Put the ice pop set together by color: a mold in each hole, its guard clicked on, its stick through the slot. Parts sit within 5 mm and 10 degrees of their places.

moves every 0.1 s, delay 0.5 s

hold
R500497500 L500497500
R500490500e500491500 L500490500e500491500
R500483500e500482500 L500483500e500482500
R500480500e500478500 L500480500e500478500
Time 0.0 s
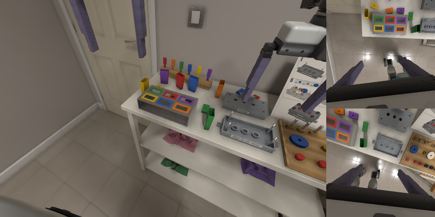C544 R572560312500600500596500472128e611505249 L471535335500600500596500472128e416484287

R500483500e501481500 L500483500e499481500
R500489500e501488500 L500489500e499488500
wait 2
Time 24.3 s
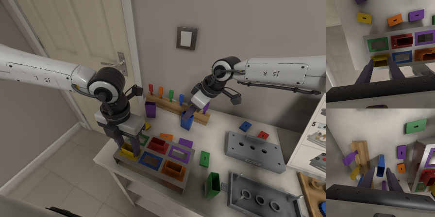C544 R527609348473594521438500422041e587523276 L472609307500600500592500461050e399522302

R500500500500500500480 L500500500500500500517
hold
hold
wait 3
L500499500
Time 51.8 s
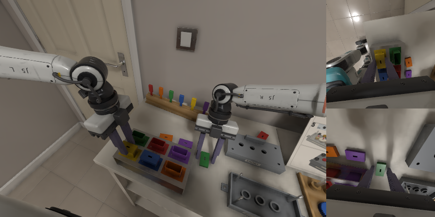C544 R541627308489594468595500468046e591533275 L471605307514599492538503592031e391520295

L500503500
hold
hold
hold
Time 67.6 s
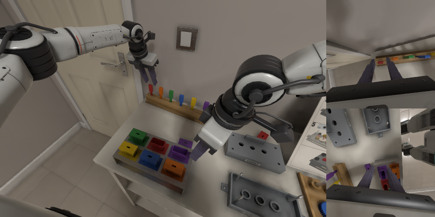C544 R531595301487598513428500430046e590489254 L485597397517594530588500452041e431529315

R560511525500531499500e517525497
R560513525501531499500e510520501
R558516524501531499500e508521503
R556520523501531500500
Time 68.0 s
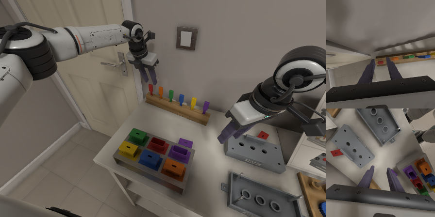C544 R557596312494598516404499471046e607500250 L485596397517594530588500452041e431529315

R553528522501531499500
R548536520500530499500e497530516
R533538515501526499500
R518537508501521499500
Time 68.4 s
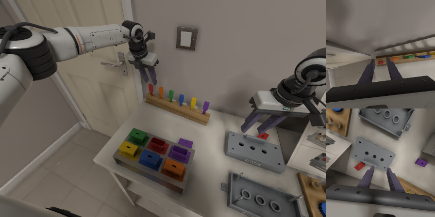C544 R584600323503599517402500518046e616512248 L485597397517594530588500452041e431529315

R506523504501512499500
hold
R499500501
hold
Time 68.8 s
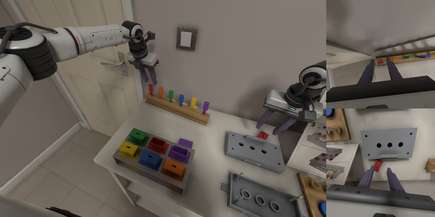C544 R607612332510599513420500560046e617523253 L485597397516594530588500452041e431529316

hold
R498500500
R496501499
hold
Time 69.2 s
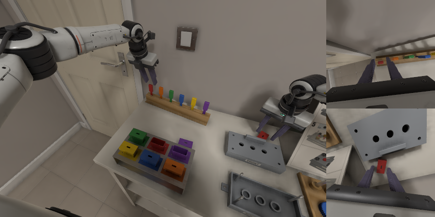C544 R612622334513598511434500575046e615529257 L485596397516594530588500452041e431529315

R498500499500500501500
R499500500
R500500500
hold
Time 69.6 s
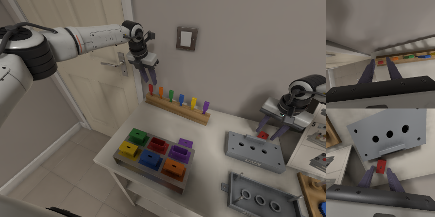C544 R612622334513598511434500575046e615529257 L485596397517594530588500452041e431529315

hold
hold
hold
hold
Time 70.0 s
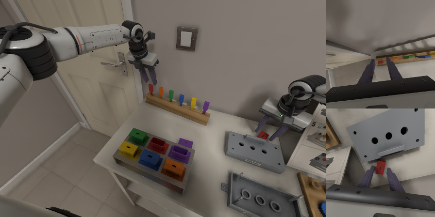C544 R611622334513599512434500575046e615529257 L485596397517594530588500452041e431529315

R501509499
R502517499500501499500
R501514500
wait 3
R500500500500500500476
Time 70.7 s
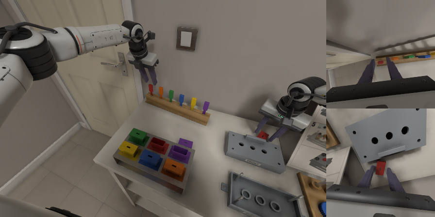C544 R611625333513599511434500575046e615530257 L485596397517594530588500452041e431529316

hold
hold
hold
hold
hold
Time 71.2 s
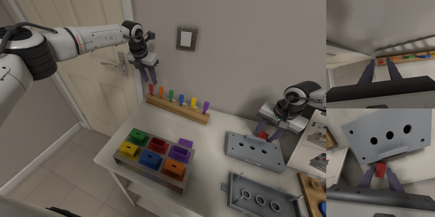C544 R611627334514598511435500576046e614531258 L485596397517594530588500452041e431529316

R500496500
R501476500
R497456499501498500500
R480453496501487499500
R461460493501475498500
